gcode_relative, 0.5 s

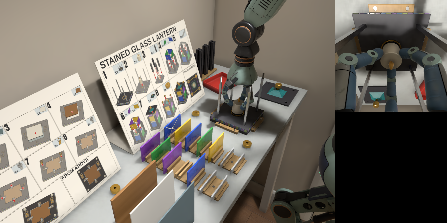R 331 -51 846, 0 -1 -100, 77 -64 0, 32, tips 0 -24 146, 21 12 146, -21 12 146. Base. Camera 158 774 1396, 39 -71 -58, -89 -46 -3

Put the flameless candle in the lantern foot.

G91 G1 X0.5 Y-0.2 Z-6.2 A0.0 B0.0 C0.0 S36.8
M100 (thumb) 0.0 -15.2 4.6
M100 (index) 17.5 10.8 6.4
M100 (middle) -19.0 11.6 7.4
